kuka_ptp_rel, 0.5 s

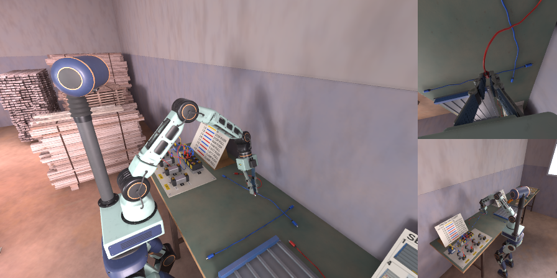R joints -5 39 -7 90 -24 52 -77, 581 -113 134, 2 -40 -92, 100 3 1, 13. Torso joints 369. Base. Camera -15 -695 818, 45 78 -43, 86 -50 -2

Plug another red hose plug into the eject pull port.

PTP_REL {A1 5.57, A2 -14.28, A3 10.58, A4 15.33, A5 11.03, A6 -3.60, A7 -13.42}
GRIP(0.1)
